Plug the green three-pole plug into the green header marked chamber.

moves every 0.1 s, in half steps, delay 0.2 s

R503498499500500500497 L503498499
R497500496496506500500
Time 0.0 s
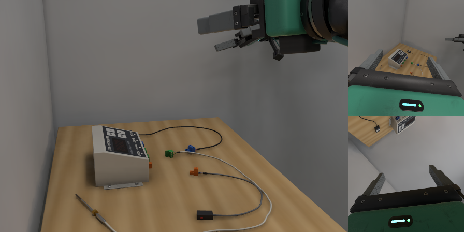C517 R536529532421517441548456424110e664517526 L518506389444518581582501557110e630539359

R490502493488512501494
R482506487478524500500 L504498497
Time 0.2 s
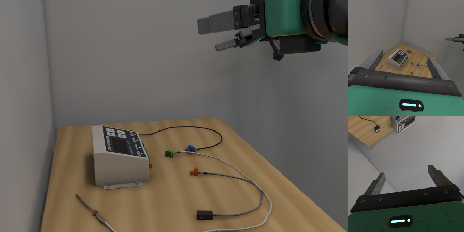C517 R536529532420516442546455424107e665518526 L518505390444518581582501557110e630539359

R472510484466536497493
R462516477455544496500
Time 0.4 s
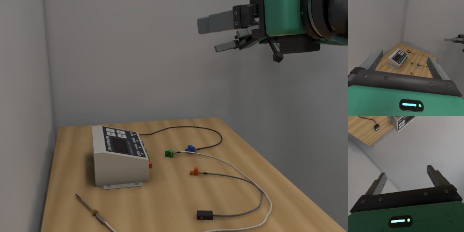C517 R534530531416512447540449424101e664520521 L518505390444518581582501557110e630539359

R458522473448550497492
R458528468443552494500
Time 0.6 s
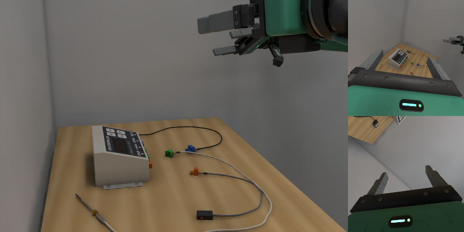C517 R529532529409506460528436428094e664523512 L518505389444518581582501557110e630539359

R459534466439550492492
R460540463440550491500
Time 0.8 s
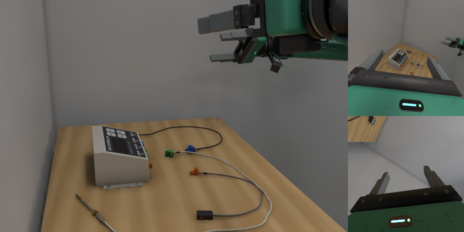C517 R524535526403501477513422439086e662527500 L518505389444518581582501557110e630539359

R460544458439548488492
R465538458444542491500
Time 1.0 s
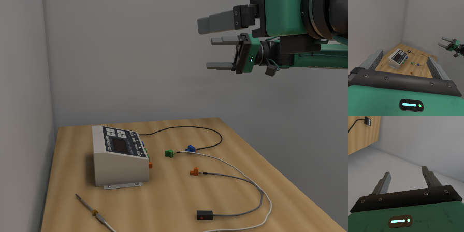C517 R519539522400501495501410457078e661529490 L518505389444518581582501557110e630539359

R474534463454534493500e496492603
R483536467461530490500e487494607
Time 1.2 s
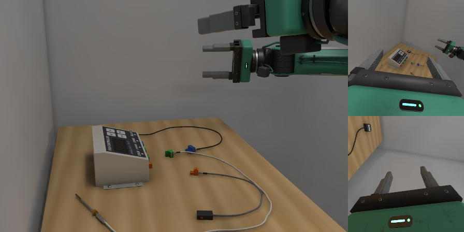C517 R515543517401506511492403478070e660529489 L518506389444518581582501557110e630539359

R485544466458530486492e468510542
R476552448449538482500
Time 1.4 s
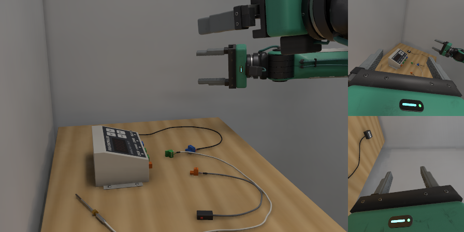C517 R513547513403511521487401493070e659528501 L518505389444518581582501557110e630539359

R472558430444544477491
R472562420442546474500
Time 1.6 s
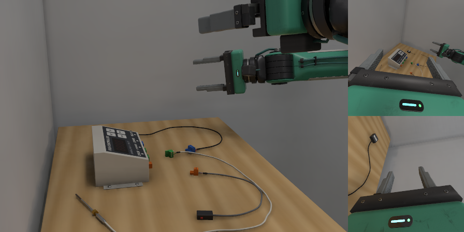C517 R510553508407521531482403513062e654531498 L518505390444518581582501557110e630539359

R476564417443546470492
R480566413446546465500e406518410
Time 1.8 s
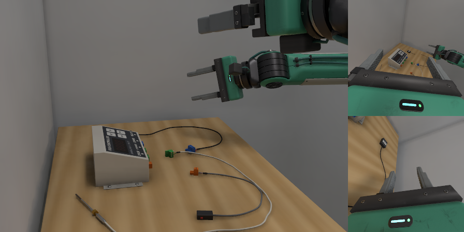C517 R508558502413533538478408531053e650533493 L518505389444518581582501557110e630539359

R486566411451546458500e391514445
R490562411461546452500e379510461
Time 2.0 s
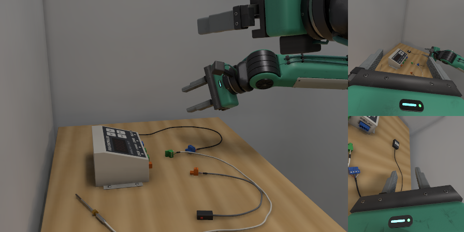C517 R504567490429555543475423558045e636537475 L518506389444518581582500557110e630539359

R497554416470542447500e373506473
R502544432483534449500e380498481
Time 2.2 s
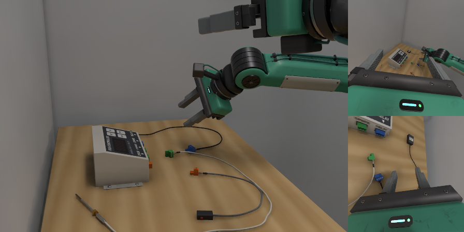C517 R503573480447572544475437573045e624538471 L518505389444518581582501557110e631539359

R506532452491526455500e404492478
R509518469495518469500e430492488 L504498502
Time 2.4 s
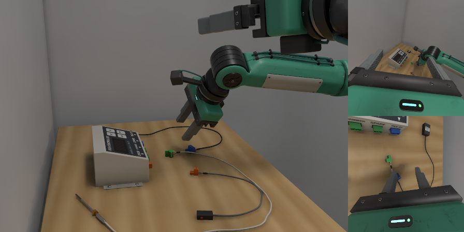C517 R503579473468584545474447581045e611538469 L518506389444518581582500557110e631539359

R507508481498512481500e454496502
R504504495
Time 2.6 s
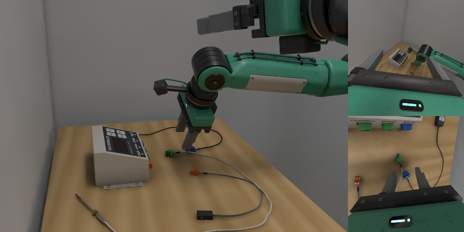C517 R503581469482587545474452583045e604537467 L518506389444518581582500557110e631539359

R502500501499502497500
hold
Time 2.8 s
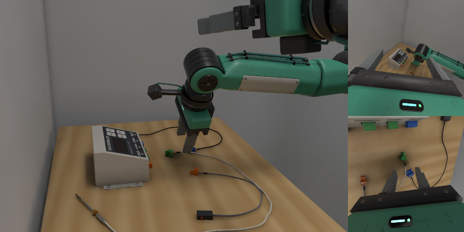C517 R503581468486588545474452584045e601537468 L518506389444518581582501557110e631539359

hold
hold
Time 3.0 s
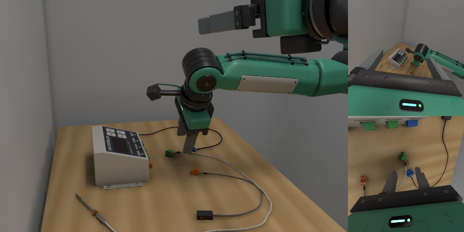C517 R504581468486588545474453584045e601537468 L518506389444518581582501557110e631539359

hold
R503498504
hold
R503498504
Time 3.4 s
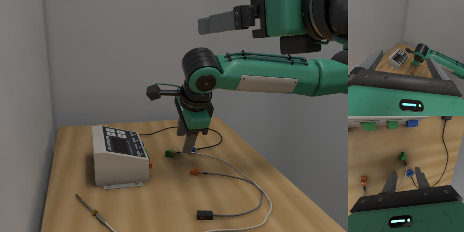C517 R504581468486588545474453584045e601537468 L518506389444518581582501557110e631539359

hold
hold
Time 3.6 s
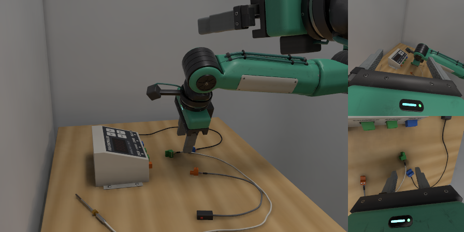C517 R504581468486588545474453584045e601537468 L518506389444518581582501557110e631539359

R500506504500500500483
R498516508500500500468
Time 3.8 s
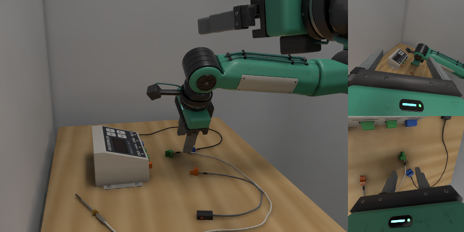C517 R504581468486588545474453584045e601537468 L518506389444518581582501557110e631539359

R497520512
R496520513500500500497
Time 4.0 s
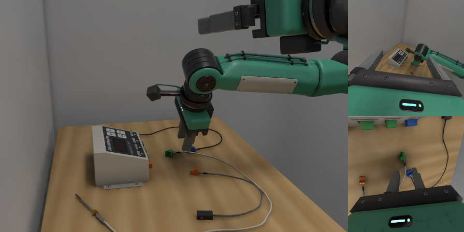C517 R503583469486588545474453584013e601537468 L518506389444518581582501557110e631539359

R498518513
R497518510
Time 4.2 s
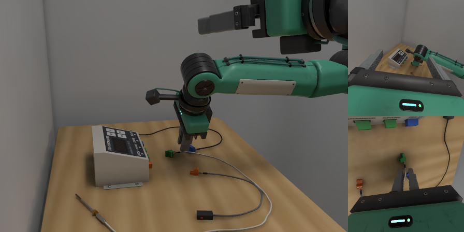C517 R503585470487588545474453584010e601537469 L518506389444518581582501557110e631539359

R498516508
R499512506
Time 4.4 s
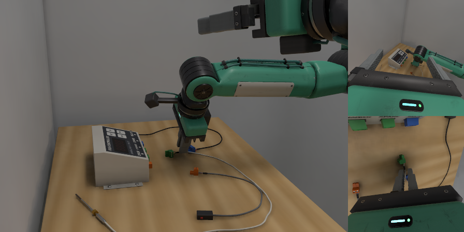C517 R502588471487588545474453584010e600537470 L518506389444518581582501557110e631539359

R500506504
hold
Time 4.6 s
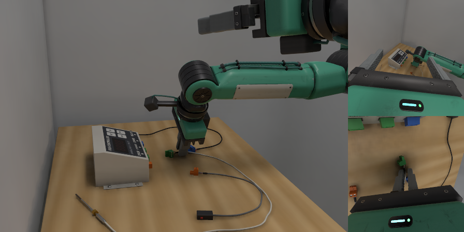C517 R502589472487588545474453584010e600537470 L518506389444518581582501557110e631539359

hold
R501504503500500500503
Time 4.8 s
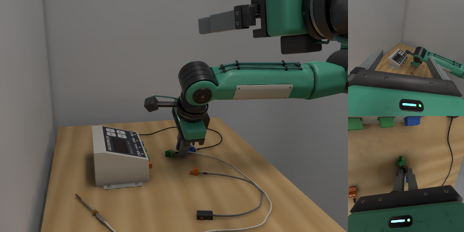C517 R502589472487588545474453584010e600537470 L518505389444518581582501557110e631539359

R501504503500500500503
R502504501500500500496
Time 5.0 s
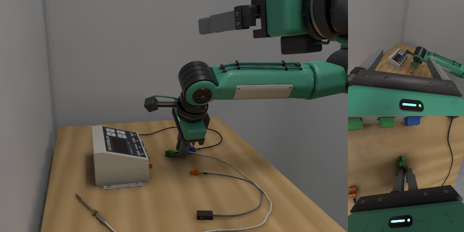C517 R502589472487588545474453584011e600537470 L518506389444518581582501557110e631539359

hold
hold
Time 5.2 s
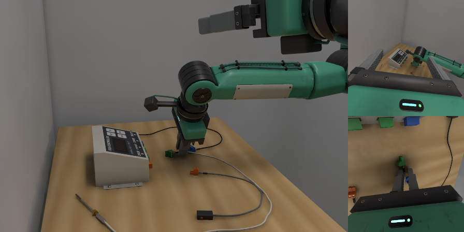C517 R502589472487588545474453584011e600537470 L518506389444518581582501557110e631539359

R501502503
R501502503499500502495
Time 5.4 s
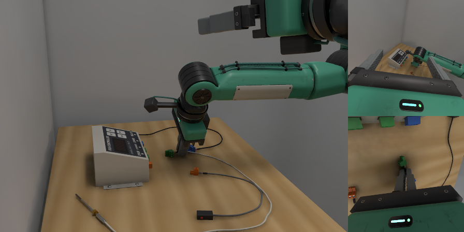C517 R502589472487588545474453584005e600537470 L518506389444518581582501557110e631539359

hold
hold
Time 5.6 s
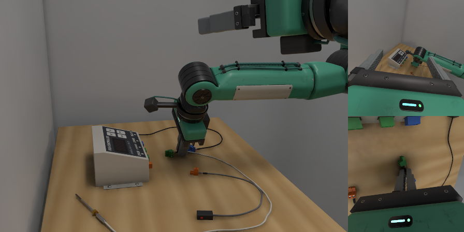C517 R502589472486588545474453584003e600537470 L518506389444518581582501557110e631539359

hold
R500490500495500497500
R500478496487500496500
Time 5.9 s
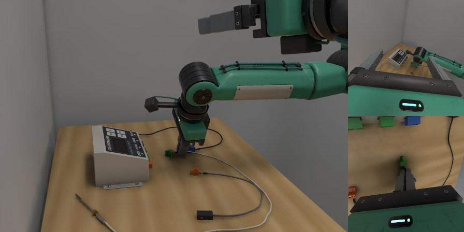C517 R502589472486588545475453584003e600537471 L518506389444518581582501557110e631539359

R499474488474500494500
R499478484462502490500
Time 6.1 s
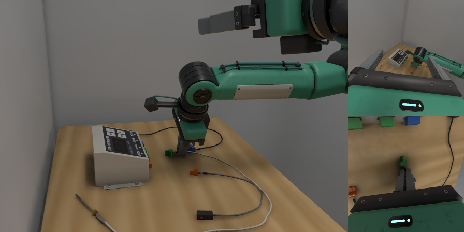C517 R502588472487590543474456586003e600537470 L518506389444518581582501557110e631539359

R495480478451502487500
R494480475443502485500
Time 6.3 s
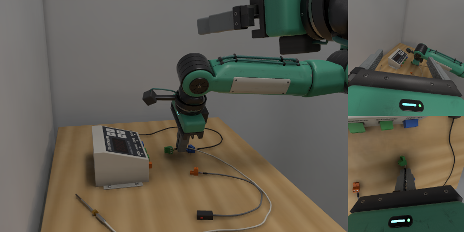C517 R502586470490594532473466590004e599537469 L518506389444518581582501557110e631539359

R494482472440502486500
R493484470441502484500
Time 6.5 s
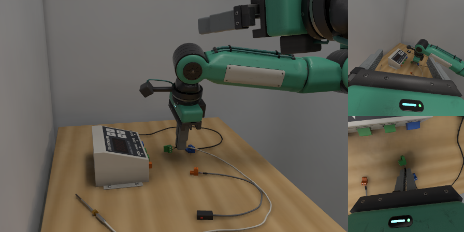C517 R501584468495599514473486595000e596536468 L518505389444518581582501557110e631539359

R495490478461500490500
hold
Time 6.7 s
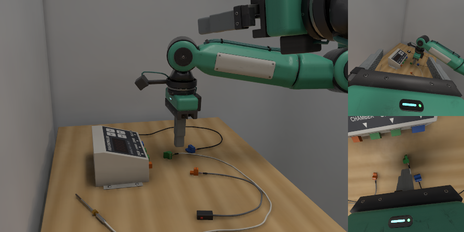C517 R500582465500600491474508596000e592535466 L518506389444518581582501557110e631539359

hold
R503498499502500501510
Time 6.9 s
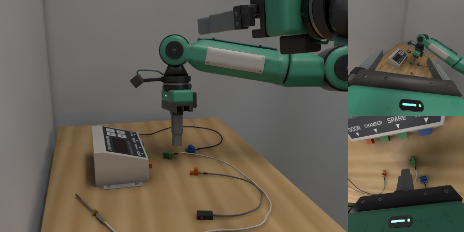C517 R499581463504598480474520594000e591535466 L518506389444518581582501557110e631539359

R504498502507498504507
R506496505517498506507
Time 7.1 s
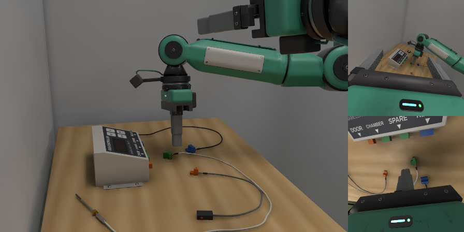C517 R500581463504598480474521594000e591535466 L518506389444518581582501557110e631539359

R510496507531496510500
R510496507540496513519
